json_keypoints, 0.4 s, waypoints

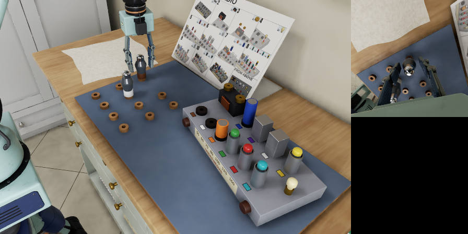R 530 259 84, 0 0 -100, 98 -21 0, 61. Base. Camera 117 -523 600, 44 61 -66, 81 -59 0
{"arm": {"points": [530.3, 258.5, 204.0, 490.9, 267.2, 84.0, 569.8, 250.2, 84.0]}, "base": [0.0, 0.0, 0.000]}

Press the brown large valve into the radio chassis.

{"arm": {"points": [530.4, 258.4, 203.6, 510.0, 263.1, 83.6, 550.9, 254.3, 83.6]}}
